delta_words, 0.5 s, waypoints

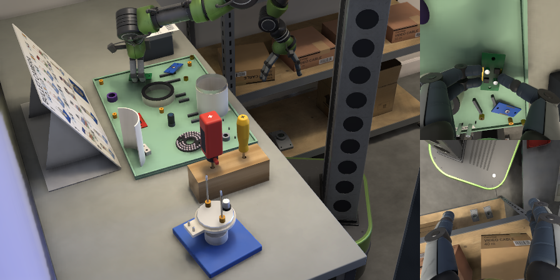R 215 1246 1901, -8 99 -15, -95 -12 -29, 126, tips 0 -75 146, 12 74 147, -12 74 147. L -261 1022 1572, 0 100 0, -1 0 100, 24, tips 0 21 129, 12 -20 130, -12 -20 130. Base. Camera 1902, -3 63 77, 100 4 0

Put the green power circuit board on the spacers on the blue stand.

R right 0i500500500m500500500 L right 5 up 113 near 162 ccw 30 close 15t500497499i500503499m500502499 B500500500
